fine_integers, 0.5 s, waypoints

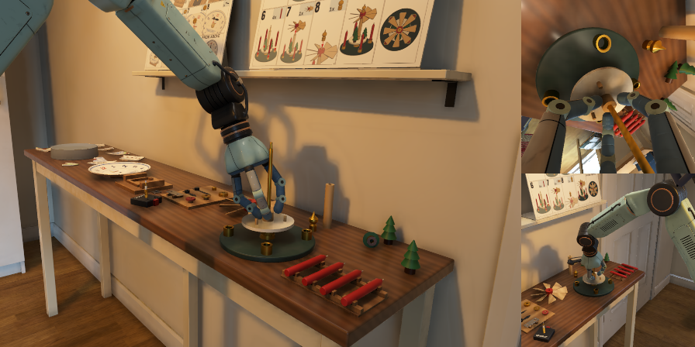R 516 -91 66, 14 -40 -90, 22 -88 43, 26, tips 0 -18 144, 21 12 147, -18 10 146. Base. Camera -22 -582 305, 71 67 -22, 69 -72 4
51566,-9094,6575,26841,3381,1304,2552,0,-1808,14442,2071,1163,14717,-1784,997,14646,0,0,0

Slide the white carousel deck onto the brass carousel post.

51469,-9062,8106,26771,3540,1130,3049,0,-2538,14786,2080,1199,14717,-1799,998,14642,-7,6,0
